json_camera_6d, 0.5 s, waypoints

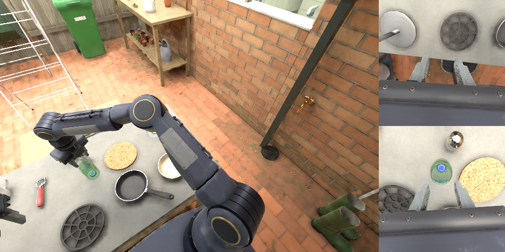R -442 135 708, -10 60 79, 39 -71 59, 45. L -468 259 450, 0 64 77, 81 -46 38, 45. Base. Head -35 50. Camera 784, 0 -64 -77
{"right": {"position": [-0.442, 0.135, 0.708], "rotation": [-0.915, -0.370, 0.163, 0.391, -0.708, 0.587], "gripper": 0.045}, "left": {"position": [-0.468, 0.259, 0.450], "rotation": [-0.593, -0.621, 0.513, 0.805, -0.456, 0.380], "gripper": 0.045}, "base": [0.000, 0.000, 0.000], "head": [-0.612, 0.872]}

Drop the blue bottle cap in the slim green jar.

{"right": {"position": [-0.427, 0.107, 0.667], "rotation": [-0.915, -0.369, 0.164, 0.391, -0.708, 0.589], "gripper": 0.045}, "left": {"position": [-0.468, 0.259, 0.450], "rotation": [-0.593, -0.621, 0.512, 0.805, -0.456, 0.380], "gripper": 0.045}, "base": [0.000, 0.000, 0.000], "head": [-0.609, 0.872]}
